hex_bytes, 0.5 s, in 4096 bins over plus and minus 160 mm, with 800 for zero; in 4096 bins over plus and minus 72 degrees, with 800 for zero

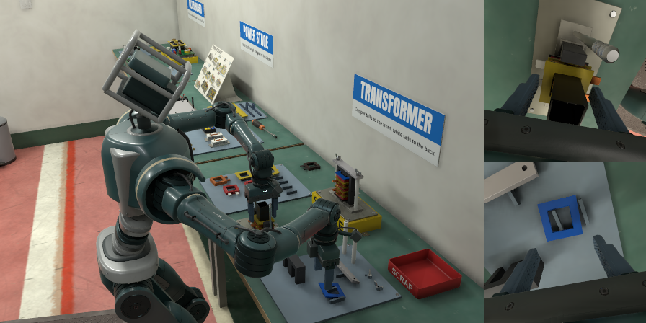R 194 900 1129, 0 100 0, 19 0 -98, 76. L 37 900 1455, -1 100 -1, -94 -1 -34, 71. Base. Camera 1776, -2 43 90, 100 4 0

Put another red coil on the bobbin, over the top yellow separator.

8008008008008008004FB7C480940E8008008075B1800800800
